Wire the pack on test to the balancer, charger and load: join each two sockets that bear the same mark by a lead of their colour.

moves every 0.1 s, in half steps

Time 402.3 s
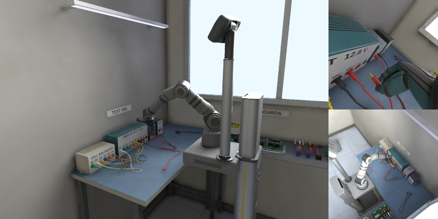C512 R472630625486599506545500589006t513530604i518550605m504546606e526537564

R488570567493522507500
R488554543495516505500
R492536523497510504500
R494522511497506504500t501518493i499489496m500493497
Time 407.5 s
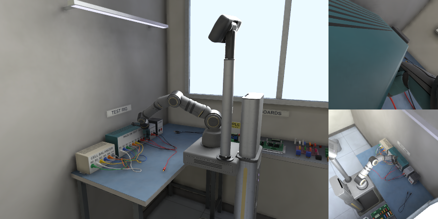C512 R462640637490599499540505592005t512531604i515551605m501546606e516553576

R504500499
R507500497
R507500497
Rt503525488i501483493
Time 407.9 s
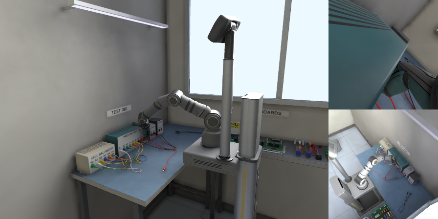C512 R462640637489599499539505592004t513531604i515551605m502546606e516552575

Rt503528486i501481492
hold
hold
R502500498t502525488i503483493m502490494
R502498500t501512495i503490497m502497497
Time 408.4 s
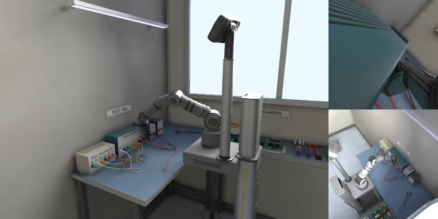C512 R462640637489599499539505592005t513531604i515550605m502546606e516552575

R504496499t500497500i502500500m501506499
R509494495t499492500i501505500m501509499
R514482492t499492500i501505500m500510500
R520472489500504500500t499493500i501505500m501506500
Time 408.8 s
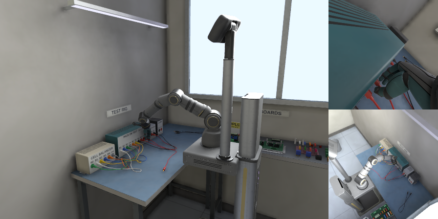C512 R464638635489599499539505592019t513524604i517555605m503555605e517550575

R538466480498512500500t500497500i501502500
R554470471498518502500i501500500
R559476468498520502500t500501500m500499500
R549482474498516502500
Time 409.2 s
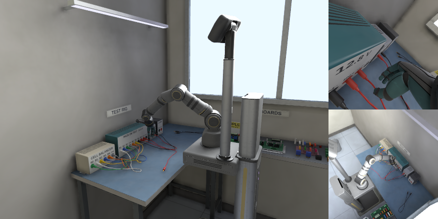C512 R472633631488599499548506587021t513523604i518556605m504556605e522543571

R529490485498510500500
R513496494
R504500499500502500500
hold
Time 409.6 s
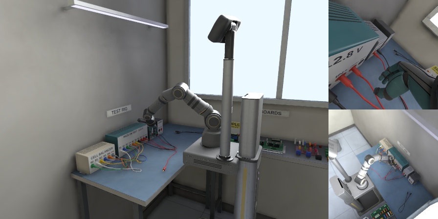C512 R475633629488599499551507586020t513523604i518556605m504555605e523540570

hold
R506486491502506498500
R514476476507514495500i500499500
R525468452512524492500e511484472
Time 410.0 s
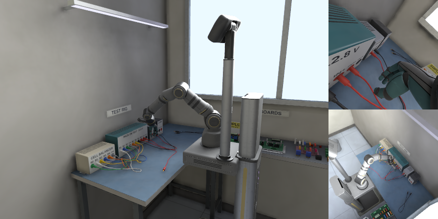C512 R476630627489599502555504583020t513523604i518555605m504555605e524539568

R534472435514530490500
R540476422514536488500
R545480419512538488500
R548486413510540490500
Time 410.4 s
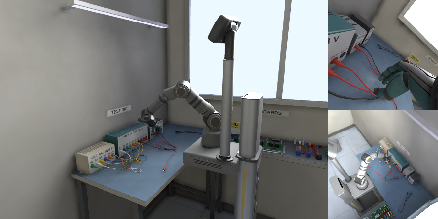C512 R483626614497599512572494570019t513523604i518555605m504555605e526537561

R548488411506542491500
R550492411503544494500
R550494411498544498500
R550498413496542501500
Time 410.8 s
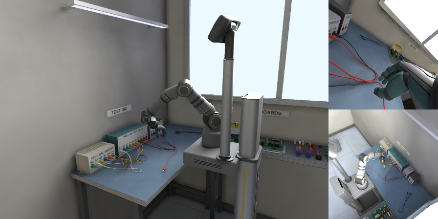C512 R492624598503599514587491549019t513523604i518555605m504555605e529534556

R550500415495542505500
R547504421494542509500
R543508430494540513500
R534512445494532513500
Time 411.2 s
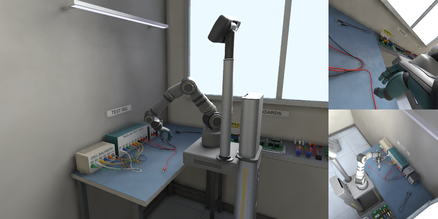C512 R500625584500599511596497526019t513523604i518555605m504555605e534531554

R523512461496524511500
R514512478497516508500
R506510491499512504500
R502506498
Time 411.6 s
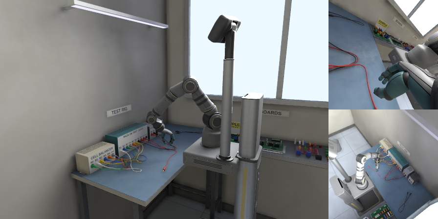C512 R502627580496599510599502516019t513523604i518555605m504555605e536529554

hold
hold
B499500500
B491500500
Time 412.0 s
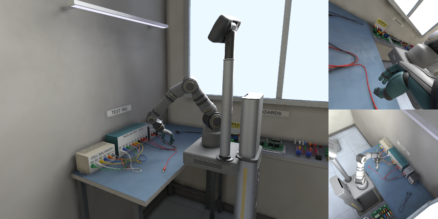C512 R502628580496599510599502516019t513523604i518555605m504555605e536529554

B476500500
B459501500
R507496497500500502500 B449501500
B446501500
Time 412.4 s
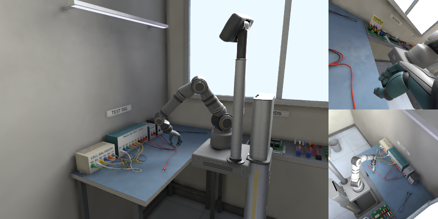C512 R517627570496599510599502516019t513523604i518555605m504555605e548529547

B450500501
B462500501
B479500500
hold
